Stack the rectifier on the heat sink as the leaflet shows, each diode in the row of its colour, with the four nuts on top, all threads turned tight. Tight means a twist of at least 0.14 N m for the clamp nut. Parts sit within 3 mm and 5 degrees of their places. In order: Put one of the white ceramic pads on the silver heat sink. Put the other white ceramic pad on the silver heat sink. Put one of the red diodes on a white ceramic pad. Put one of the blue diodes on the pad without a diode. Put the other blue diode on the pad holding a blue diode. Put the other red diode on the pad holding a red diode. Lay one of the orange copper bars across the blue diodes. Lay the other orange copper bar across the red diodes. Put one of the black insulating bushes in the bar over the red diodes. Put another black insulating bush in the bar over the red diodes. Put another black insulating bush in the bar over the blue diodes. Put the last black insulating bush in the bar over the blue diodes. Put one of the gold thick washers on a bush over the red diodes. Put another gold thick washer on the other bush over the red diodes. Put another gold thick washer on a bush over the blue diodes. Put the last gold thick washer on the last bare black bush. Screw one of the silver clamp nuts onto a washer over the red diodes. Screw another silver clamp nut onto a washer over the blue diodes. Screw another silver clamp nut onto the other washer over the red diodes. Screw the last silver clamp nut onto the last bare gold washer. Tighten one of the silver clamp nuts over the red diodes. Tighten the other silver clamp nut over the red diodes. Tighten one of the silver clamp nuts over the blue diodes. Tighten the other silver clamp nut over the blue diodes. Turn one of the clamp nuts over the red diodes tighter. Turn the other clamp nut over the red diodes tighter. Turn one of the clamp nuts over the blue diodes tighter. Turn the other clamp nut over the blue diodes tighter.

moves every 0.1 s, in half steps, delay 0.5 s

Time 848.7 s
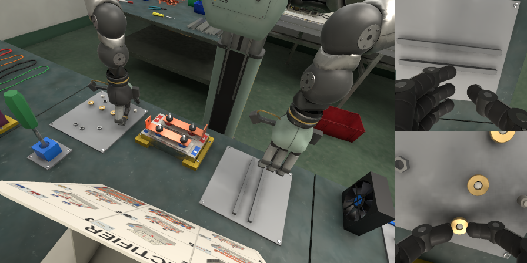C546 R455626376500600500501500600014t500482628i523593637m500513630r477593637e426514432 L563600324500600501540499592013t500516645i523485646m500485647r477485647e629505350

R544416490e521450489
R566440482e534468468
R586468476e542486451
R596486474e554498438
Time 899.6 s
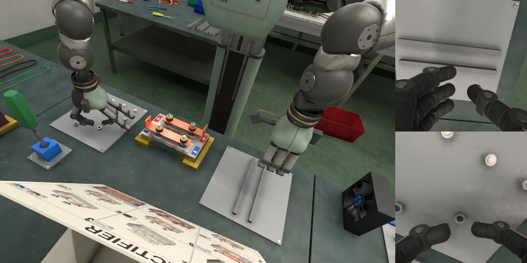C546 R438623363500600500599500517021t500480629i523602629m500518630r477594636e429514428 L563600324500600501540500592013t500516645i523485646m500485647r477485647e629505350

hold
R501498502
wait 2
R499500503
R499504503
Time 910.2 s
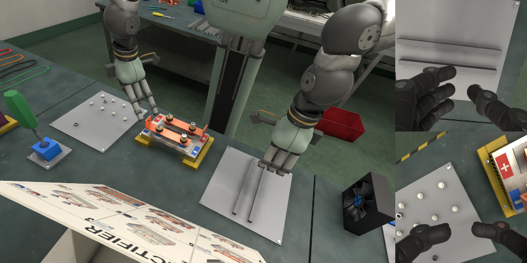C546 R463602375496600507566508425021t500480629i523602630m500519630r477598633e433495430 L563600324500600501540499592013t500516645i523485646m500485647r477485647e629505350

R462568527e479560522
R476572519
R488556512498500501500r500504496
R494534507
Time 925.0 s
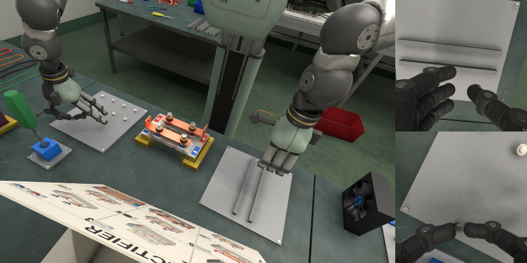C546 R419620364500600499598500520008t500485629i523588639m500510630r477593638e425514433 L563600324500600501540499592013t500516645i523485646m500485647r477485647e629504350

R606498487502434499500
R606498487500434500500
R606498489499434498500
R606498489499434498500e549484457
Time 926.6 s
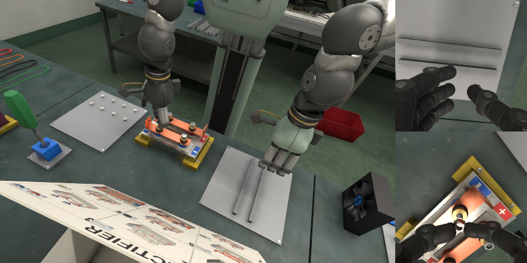C546 R488606355500600501458500591008t500485629i523587640m500510630r477592638e453496411 L564600324500600501540499592013t500516645i523485646m500485647r477485647e629504350

R500500504492500497500
R500502504486500493500
R501504506478500490500
R501502506477500488500
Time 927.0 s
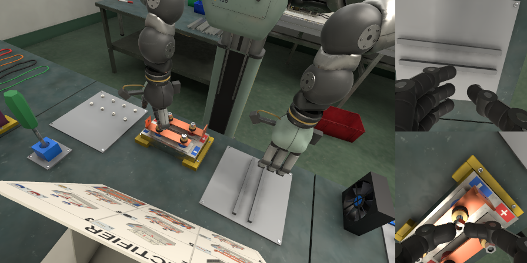C546 R488607355500600500459500591008t500485629i523587640m500510630r477592638e453497411 L563600324500600501540499592013t500516645i523485646m500485647r477485647e629504350

R501502506480500489500
R500504504487500495500
R501504502493500499500
R501506502497500499500
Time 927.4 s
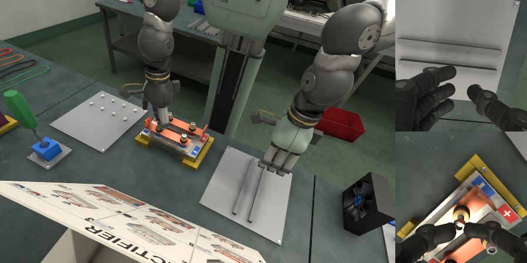C546 R488607355502600496459505591008t500485629i523587640m500510630r477592638e449497414 L563600324500600501540499592013t500516645i523485646m500485647r477485647e629504350

R501508502
R499504503
R499498503
hold
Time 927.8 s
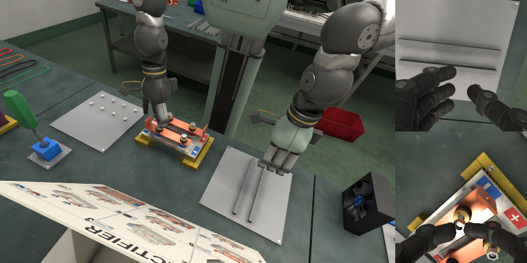C546 R488608355510597480460523589008t500485629i523587640m500510630r477592638e440499420 L563600324500600501540500592013t500516645i523485646m500485647r477485647e629504350

hold
hold
hold
hold
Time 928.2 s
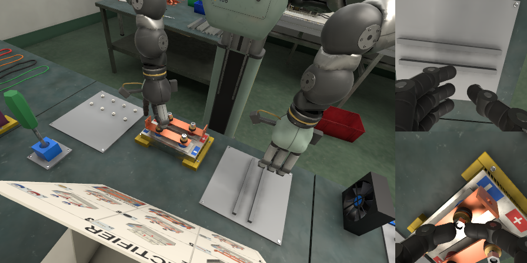C546 R488609355510597479460524589008t500486629i523587640m500511630r477592638e439500420 L563600324500600501540500592013t500516645i523485646m500485647r477485647e629504350

R501498502500548500500
R503500501500596500500
R504500500500612500500e533516466
R504500498500616500500
R501500497500614500500
R501500497500604500500t500502499m500497499e549518462
R500500500500566500500t500501500m500499500r500501500
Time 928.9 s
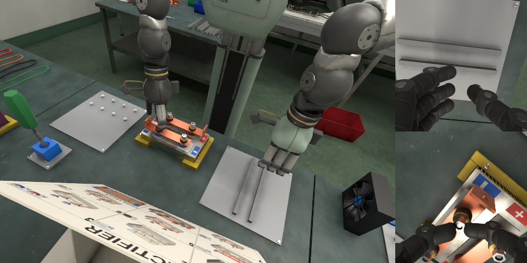C546 R488609355505597477483524596007t500485629i523587640m500510630r477592638e440501420 L563600324500600501540499592013t500516645i523485646m500485647r477485647e629504350

Rt500499500m500501500r500499500
R498500501500506500500r500498502
Rt500498500r500499501
Rm500502500r500497502
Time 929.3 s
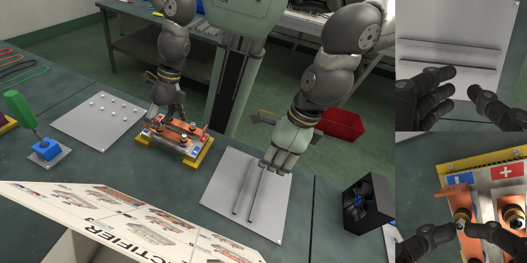C546 R488609355486597481562524575008t500486629i523587640m500511630r477592638e448505412 L563600324500600501540500592013t500516645i523485646m500485647r477485647e628504350

Rt500497500m500503500r500497502
Rt500498500r500496503
Rt500499500r500495504
hold
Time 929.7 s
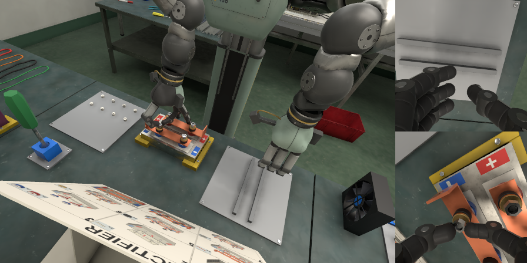C546 R488609355482597485575523562009t500485629i523587640m500511630r477596635e452506409 L563600324500600501540499592013t500516645i523485646m500485647r477485647e628504350

R499498503
R499492503r500494504
R498484501r500493505
R493472503
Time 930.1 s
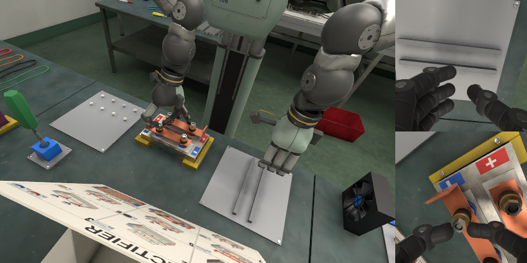C546 R488609355482597485575523562014t500482629i523587640m500514630r477596634e452506409 L563600324500600501540500592013t500516645i523485646m500485647r477485647e629504350

R481464511500498500500t500501500i500516489r500507494 L497498503
R453468522504490498500t500502499i500513491r500508494 L488496512
R425478534507484495500i500511492r500508494 L475496522
R409486541508482492500t500501500i500505496r500506495 L453494538
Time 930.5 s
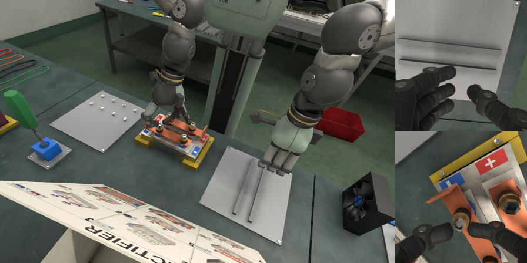C546 R488608355482597485575523562014t500482629i523587640m500514630r477594636e452506409 L563600324500600501540500592013t500516645i523485646m500485647r477485647e629504350

R405490543508482492500 L431494553
R407492542508482494500e444492563 L420494562e434492487
R410492539508482494500e454490559 L419494565e426490490
R410490539508482494500r500501499 L417492566e423494492
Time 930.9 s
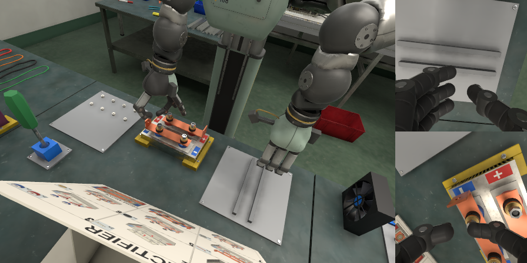C546 R482602357484598486572521566013t500483629i523598633m500514630r477598633e447502413 L562600325500600501540499592013t500516645i523485646m500485647r477485647e628504349

R413492540508482494500 L417494566e420498495
R420492536507484495500 L424494561
R432492529506486498500 L434496550e439530494
R434492528506488498500 L439502546e444578487
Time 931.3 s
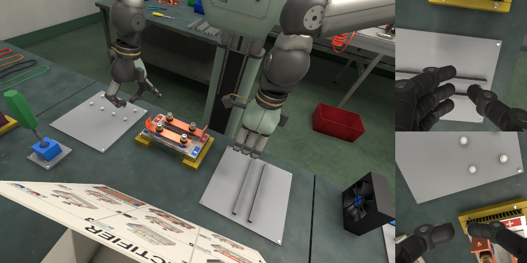C546 R461600366491599490563514577013t500484629i523602629m500514630r477602630e432500429 L547599336500600500540500592013t500516645i523485646m500485647r477485647e618503347

R435494530507486497500 L457506532e457576490
R441494525507488497500 L483504512
R468494516504494498500
hold
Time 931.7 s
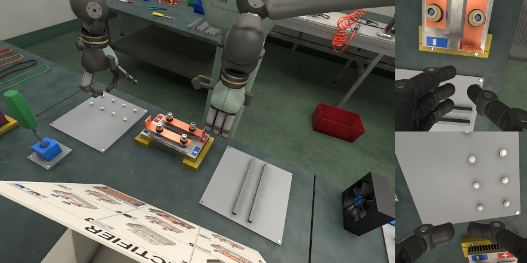C546 R444599373496600494554507584013t500484629i523602629m500514630r477601630e423499442 L531598348500600500540500592013t500516645i523485646m500485647r477485647e601502346

hold
hold
hold
hold
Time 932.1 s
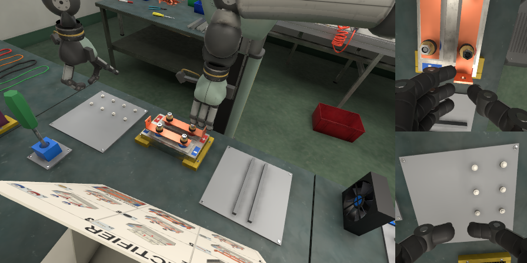C546 R428598380500600499545501589013t500484629i523602629m500514630r477601630e420499449 L521598355500600501540500592013t500516645i523485646m500485647r477485647e592514345

L504500500
R503498501
hold
hold
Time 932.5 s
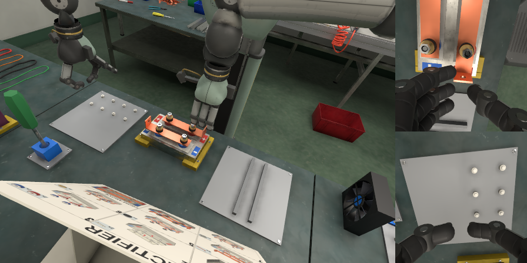C546 R428597380499600499545501589013t500484629i523602629m500514630r477601630e419499450 L522598355500600500540500592013t500516645i523485646m500485647r477485647e592514345

L495504504
L489510509502502499500
L480518513e474524500
L485514511e480522500
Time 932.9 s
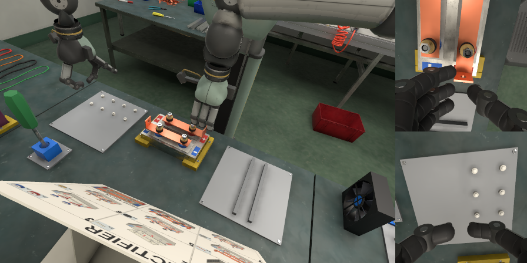C546 R428598380499600499545501589013t500484629i523602629m500514630r477601630e419499450 L522599354500600500540500592013t500516645i523485646m500485647r477485647e593514344

L495504504e494504501
R503500501
hold
hold
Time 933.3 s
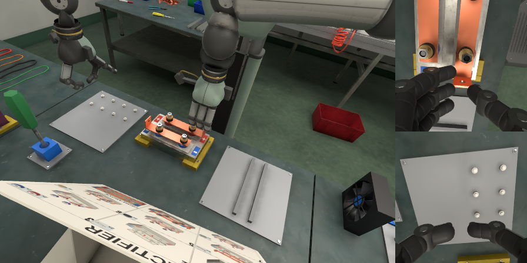C546 R428597380499600499545501589013t500484629i523602629m500514630r477601630e419499450 L520600355500600501541499591013t500516645i523485646m500485647r477485647e591515345

L503500503501506502500t500499500i500501500m500502500r500502500
R503498501 L503500501501518502500t500496500i500505500m500505500r500505500e496488502
L501498502500556500500
L501498502498596501500t500496500i500505500m500505500r500505500
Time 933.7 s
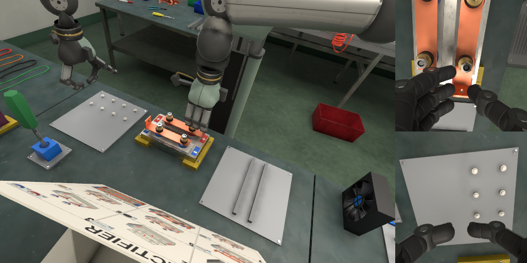C546 R428598380499600499545501589013t500484629i523602629m500514630r477601630e419500450 L518602356500600501541499591013t500516645i523485646m500485647r477485647e588517345

L503500503500612500500t500496500i500505500m500505500r500505500
L501496502500618500500t500496500i500505500m500505500r500505500e493476505
L501498502500618500500t500496500i500505500m500505500r500505500
L502498504500618500500t500496500
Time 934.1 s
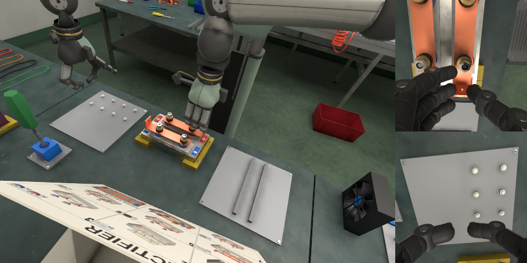C546 R428597380499600499545501589013t500484629i523602629m500514630r477601630e419499449 L518602356500600502552499586009t500515645i523487647m500488647r477488647e589516345

L502498504500616500500t500499500i500501500m500501500r500501500e495476504
L503498501500614500500t500496498i500502499m500503498r500502499
L503496501500616500500r500502499
L503498501500618500500t500497499m500504499
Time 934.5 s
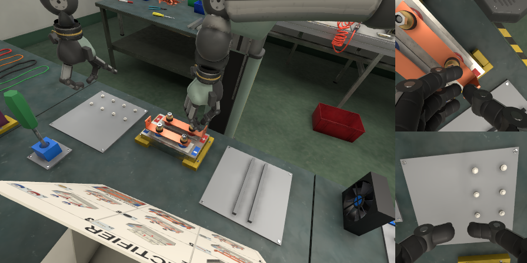C546 R428598380499600499545501589013t500484629i523602629m500514630r477601630e419499449 L518602356501600501599499517000t500510645i523493647m500493647r477493647e587511346

L503500501500616500500e496476506
L503498503501618502500m500504499
L503498503499616503500
L503498501498616501500e495476509
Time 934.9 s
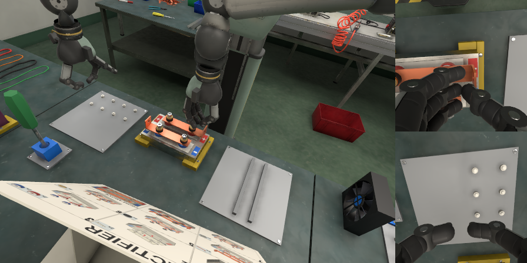C546 R428598380499600499545501589013t500484629i523602629m500514630r477601630e419499449 L518602357502600500575499434000t500509645i523496646m500494647r477496646e586506347

L504498500500616500500
L503498501500618500500
L503498501498616501500e493476509
L502498499498618501500
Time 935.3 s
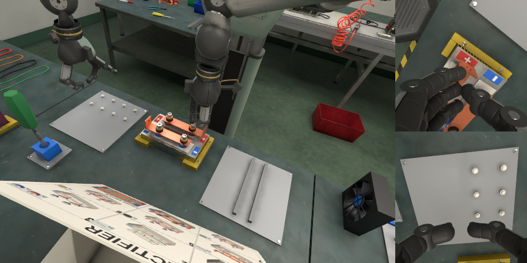C546 R428598380499600499545501589013t500484629i523602629m500514630r477601630e419499449 L518602357501600499496499400000t500509645i523496646m500494647r477497646e585501348

L502498499500616500500
L503498501500616500500e490476513
L503498501500616500500
L503498501498618501500
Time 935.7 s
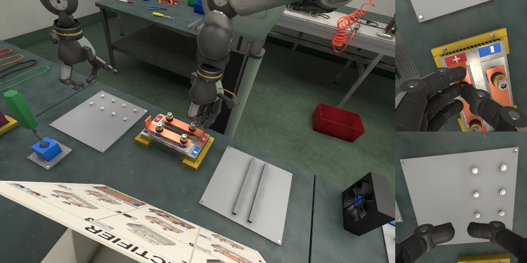C546 R428598380499600499545501589013t500484629i523602629m500514630r477601630e419499449 L518602357500600499420499440000t500509645i523497646m500494647r477497646e585496350

L503498501500618500500
L502498499500618500500e484474518
L500498500501618502500
L501498502500616500500
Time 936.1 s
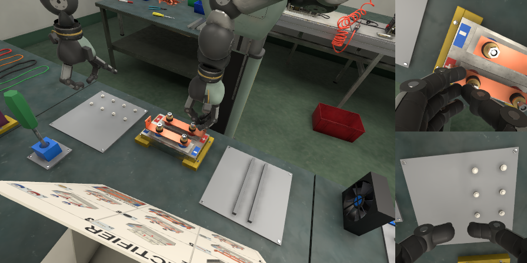C546 R428598380499600499545501589013t500484629i523602629m500514630r477601630e419499449 L518602356499600499403499524000t500509645i523497646m500494647r477497646e583490352

L503500501498618501500t500500499i500498500m500500499r500497500
L501498502498610501500t500505500i500492501m500495499r500492501
L503498501500566500500t500508500i500489501m500492499r500488501e485486515
Lm500492500
